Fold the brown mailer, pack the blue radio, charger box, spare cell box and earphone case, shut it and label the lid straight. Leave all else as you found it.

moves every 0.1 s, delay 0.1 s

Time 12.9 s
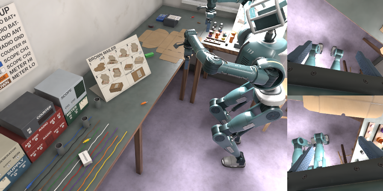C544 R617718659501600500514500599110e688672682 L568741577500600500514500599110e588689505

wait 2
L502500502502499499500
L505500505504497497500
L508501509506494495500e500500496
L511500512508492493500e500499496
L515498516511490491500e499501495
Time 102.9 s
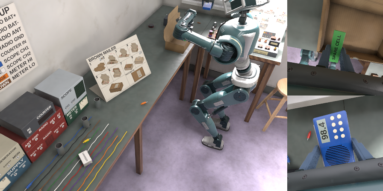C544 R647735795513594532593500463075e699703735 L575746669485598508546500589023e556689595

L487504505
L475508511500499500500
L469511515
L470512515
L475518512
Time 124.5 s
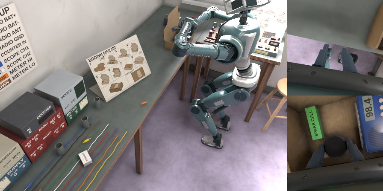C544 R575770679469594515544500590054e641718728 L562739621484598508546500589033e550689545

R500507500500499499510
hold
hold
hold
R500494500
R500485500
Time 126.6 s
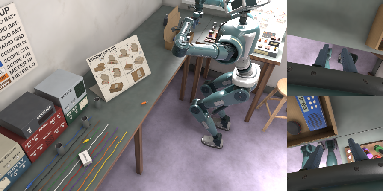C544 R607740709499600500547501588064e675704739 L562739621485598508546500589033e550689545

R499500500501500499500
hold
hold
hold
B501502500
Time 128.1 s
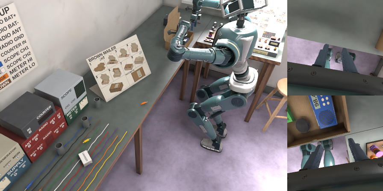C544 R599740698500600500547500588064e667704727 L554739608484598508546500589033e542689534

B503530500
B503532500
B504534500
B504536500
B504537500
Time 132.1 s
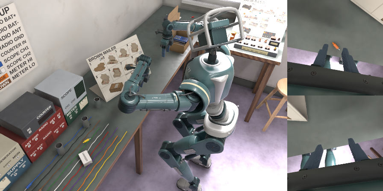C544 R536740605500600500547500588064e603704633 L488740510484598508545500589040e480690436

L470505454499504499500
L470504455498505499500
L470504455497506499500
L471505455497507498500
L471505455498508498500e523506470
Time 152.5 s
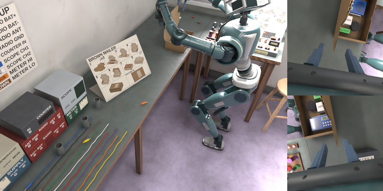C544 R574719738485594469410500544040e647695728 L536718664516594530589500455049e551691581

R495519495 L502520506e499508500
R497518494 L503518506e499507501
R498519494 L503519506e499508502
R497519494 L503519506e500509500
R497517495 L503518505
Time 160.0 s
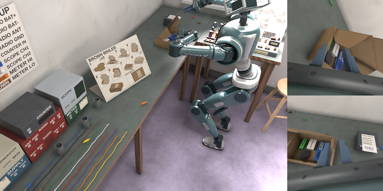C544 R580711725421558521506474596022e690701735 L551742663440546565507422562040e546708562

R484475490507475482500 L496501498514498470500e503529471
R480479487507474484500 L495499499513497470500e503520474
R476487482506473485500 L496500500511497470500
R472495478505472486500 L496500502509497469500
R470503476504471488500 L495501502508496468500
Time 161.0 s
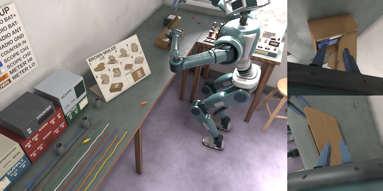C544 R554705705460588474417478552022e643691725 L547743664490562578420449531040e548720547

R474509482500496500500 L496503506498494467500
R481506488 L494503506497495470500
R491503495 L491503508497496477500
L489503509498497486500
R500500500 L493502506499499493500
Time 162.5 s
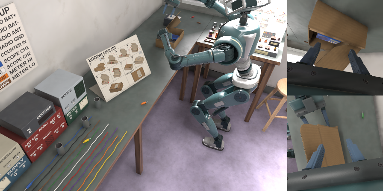C544 R543710696464589471412479544058e631691718 L541749674518563576402504520070e549725561

R502504499500499500500 L501509504
R502503499 L502508502
R502503498 L502509503e500500502
L502507503
hold
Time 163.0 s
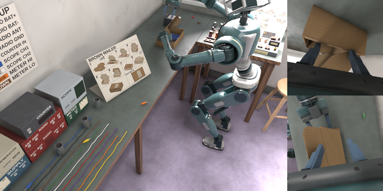C544 R544712695464589470412479543058e632692719 L542754677518563576402504520070e550727564

hold
hold
hold
hold
L500493499
L500484499500500500500
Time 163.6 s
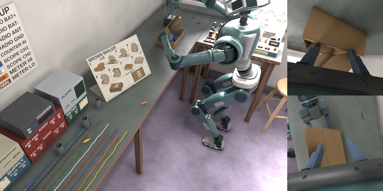C544 R544712695465589470412479543058e632693719 L542754678517562576402504519070e550727564

L500485505
L501497509500501500500
L501506508499501499500
L501509504
L502510502
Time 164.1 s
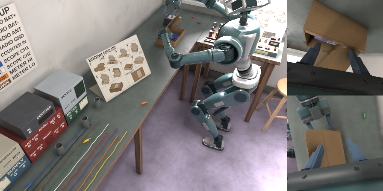C544 R544712695465589470412479543058e632693719 L543752680518563576402505520070e550726566

L502510503
L501507502
hold
hold
hold
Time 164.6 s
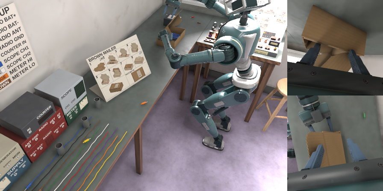C544 R544712695465589470412479543058e632693719 L543754681518562576402504520070e550727567

R506503507500501500500
R513505512500503500500 L500504501
R517508509
R516510501 L501504501
R516514496e517506511
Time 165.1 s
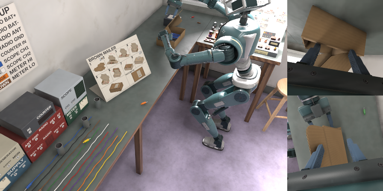C544 R549714698463589471413479545058e637694723 L543754681518562576402504520070e550727567

R516515494
R515516493
R514517493
R512519494
R510521495500500499500
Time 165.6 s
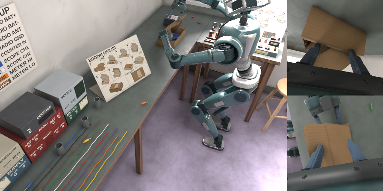C544 R557721694463588471413479545057e645699728 L543755681518562576402503520071e550727567

R507525496 L500503500
R503527498
R498528501
R493529504 L499502500499500498500
R487526507 L499501499498501494500
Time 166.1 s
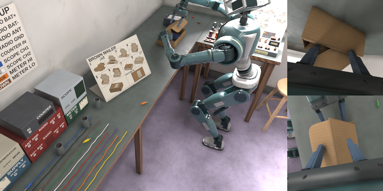C544 R559730693463588471414479546057e648704730 L543755681518562576402504520070e550727567

R484521508 L499499498497504490500
R488513506 L499499497497510492500
R494505504 L500499496498515497500
L500500494500518500500
R498501502 L500502493500518500500
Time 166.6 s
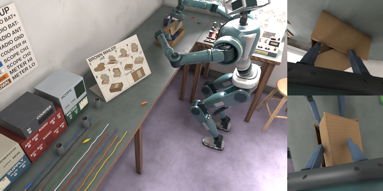C544 R555738695465589471413480545058e645707728 L543754680533562571406514531070e551727572

L499502496500511500500
L500500499
L500500500500501500500
hold
hold
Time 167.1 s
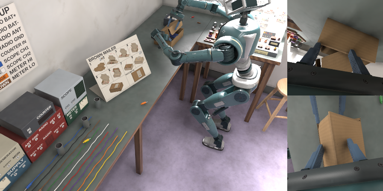C544 R554738696464589471413480545058e645707728 L543755678544562565412514546070e552727576

L499492499500500500460
L497486498499500501460
L493488501495501506460
L489497505490502511460
L488501508487503514460
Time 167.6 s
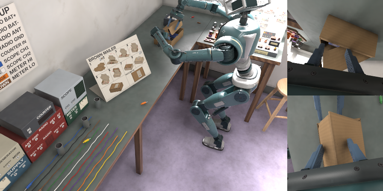C544 R554738696464589471413480545058e645707728 L541751678543565563412512547047e551724577

L487502508487503515462
L487501507487503515500
L487501507488503514500
L493506506492502509500
L498512505
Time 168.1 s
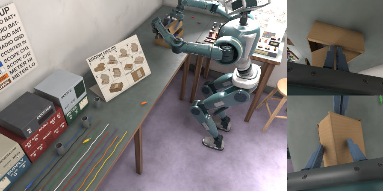C544 R554738696464589471413480545058e645707728 L535751681526586543414501550002e554711592

L501515503
L501513502
L501508502
Le500499500
hold
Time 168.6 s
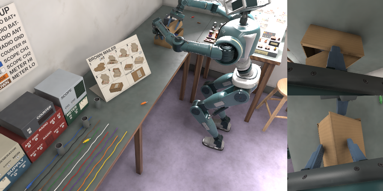C544 R554738696464589471413480545058e645707728 L535755683524588541414500551000e556712594

hold
R495506501500502500500 L500507501
R491511501500504500500
R489514500500504500500 L500508501
R490515500500503501500e495501498
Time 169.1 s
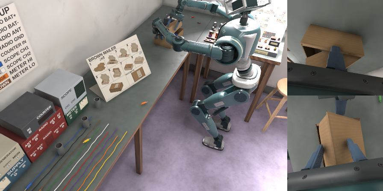C544 R553739696463589472414480548058e644707728 L535755683524588541414500551000e556711594

R493517500
R496517500500501500500
R498513500
hold
hold
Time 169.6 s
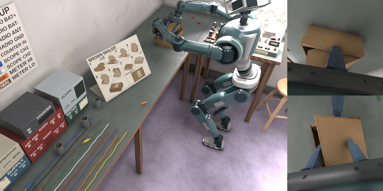C544 R551745696462589474416478550059e644709728 L535755683524588541414500551000e556712594

hold
R501508498
R504511496
R506514495
R507514495
R512511492
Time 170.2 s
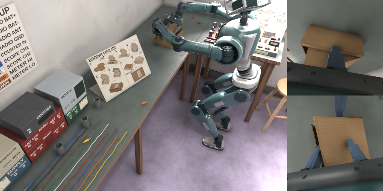C544 R552747695461588475417477550059e646710728 L535755683524588541414500551000e555712594

R518508488
R519508488
R515511490
R509512494
hold
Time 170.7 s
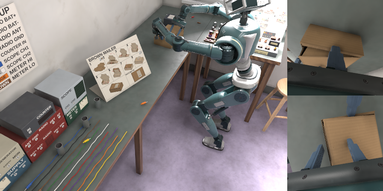C544 R559751691461588474416478550058e651712730 L535755683524588541414500551000e556712594

hold
R499501501500500500500 L499501501500500500500
hold
hold
hold
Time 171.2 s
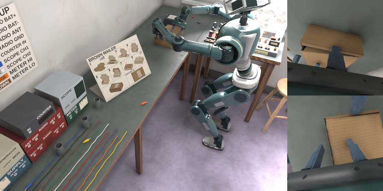C544 R560753690461588474416478550058e652713731 L534755683524588542414500551000e556712594

hold
R500503500
R501512499499500499500
R501522499
R501519499
R501510499
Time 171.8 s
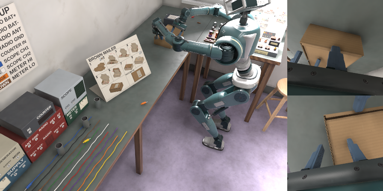C544 R560757690461588474417478550058e652715731 L534755683524588541414500551000e556712594

hold
hold
R502486500499500498478 L498479498
R504466505500500499500 L498457499502500500500
R509464524501500502500 L504449512508501503500
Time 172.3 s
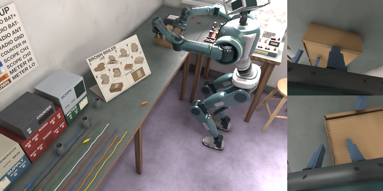C544 R561751691461588474417478550045e653712731 L534747683524587543414499551000e555708594

R516480543503501504500 L512457527514503507500
R517491556507503508500e542495511 L515462538521504513500
R516492558512504513500e545495509 L515461540526504517500
R516491557517504517500e549497506 L515460537524503516500e499496496
R515492557520505518500e548500503 L515463535518502512500e503490506
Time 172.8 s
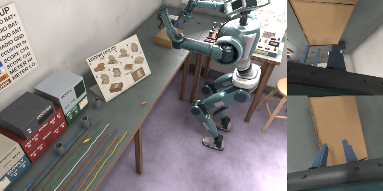C544 R568744715447584487423459549036e668710735 L540727699511573568420466550000e554705592

R515491556521506518500e546499500 L510477523510501507500e504493507
R515490555521507518500 L503492508
R515489555521508518500 L499500500
R516489556521508517500
R518489557520507515500
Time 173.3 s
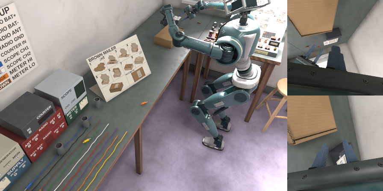C544 R576739744423560523448421534036e691709735 L543719706506565576425453546000e555702594

R519489557518507512500
R519490556512505508500
R518492551507503505500
R512495533
R505498512
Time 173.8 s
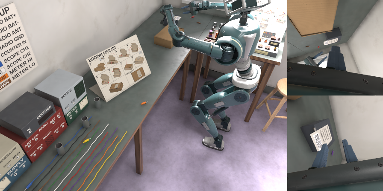C544 R585734772418539541465408518036e703708732 L543719706506565576425453546000e555702594

hold
hold
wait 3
R499501499
hold
hold
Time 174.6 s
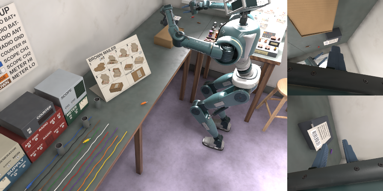C544 R586734773418539541465408518036e704708732 L543719706506565576425453546000e555703594

hold
R499513500
R498526499500499500500
R498533499
R498532500
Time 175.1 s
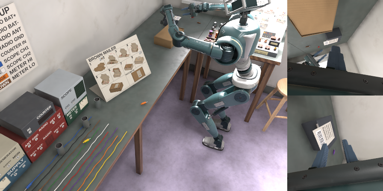C544 R585740772417539540465408517036e703709732 L543719706506565576425453546000e555703594

R497531501
R496529503
R493521503
R490512505
R488505506
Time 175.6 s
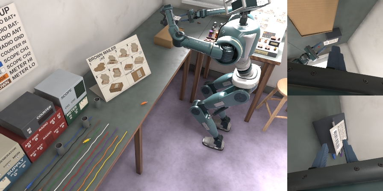C544 R583754773417539540465408517036e699714733 L543719706506565576425453546000e555703594

R488501506
R492500504
hold
R500500500
hold
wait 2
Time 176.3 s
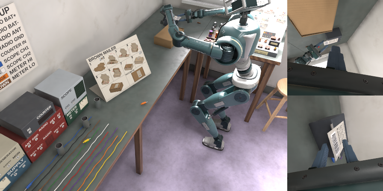C544 R579755775417539540465408517036e695716734 L543719706506565576425453546000e555703594

hold
R501500500
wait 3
Re499493501
hold
Re499492501
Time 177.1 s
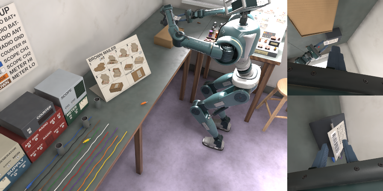C544 R579755775417539540465408517036e694714734 L543719706506565576425453546000e555702594

Re496492502
hold
Re496491502
R500500500
hold
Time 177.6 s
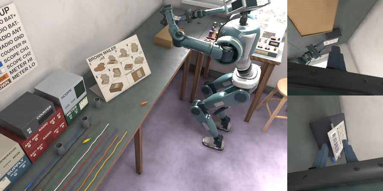C544 R579755775417540540465408518036e694711734 L543719706506565576425453546000e555702594

hold
hold
hold
R500500500500500500464
hold
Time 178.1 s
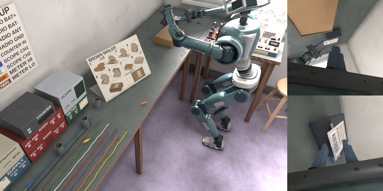C544 R579755775417539540465408517035e693710734 L543719706506565576425453546000e555702594

hold
hold
hold
hold
hold
